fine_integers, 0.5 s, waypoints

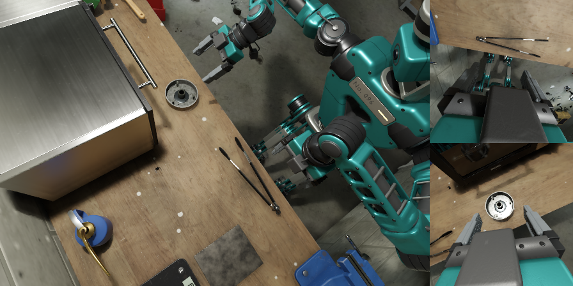R 416 -368 147, 66 -19 -73, -27 -96 0, 94. L 409 25 197, 0 0 -100, 0 -100 0, 94. Camera 732 3 776, -31 -21 -93, -83 54 15
41626,-36812,14741,28009,-3911,11073,9400,40893,2512,19739,-31415,2,0,9400

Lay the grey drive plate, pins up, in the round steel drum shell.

done
